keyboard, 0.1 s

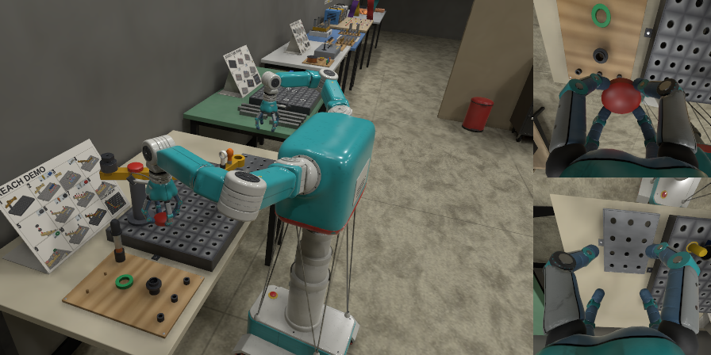R 53 689 1663, -1 100 0, -85 -1 -52, 80, tips 0 -47 123, 47 0 123, 0 47 123, -47 0 123. L -250 672 894, -2 100 0, -57 -1 82, 45, tips 0 28 123, 30 0 123, 0 -31 123, -29 0 123. Base. Camera 868, 4 50 86, 100 -7 0

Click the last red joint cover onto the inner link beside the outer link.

R> x1 L> d7 r13 w19 q1 x15
